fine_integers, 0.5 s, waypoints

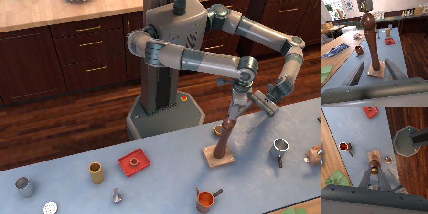R 678 -100 350, 0 0 -100, -82 57 0, 24. L 663 7 188, 12 -88 -46, -99 -13 -1, 80. Base. Camera 1254 -767 1426, -54 31 -79, 46 89 3
67824,-9964,34969,14559,-27809,-10,2393,66345,688,18774,16669,-14658,10247,8036,0,0,0

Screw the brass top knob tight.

67914,-9771,34870,-4639,-31091,53,1375,66395,720,18747,16670,-14653,10245,8036,-3,1,4
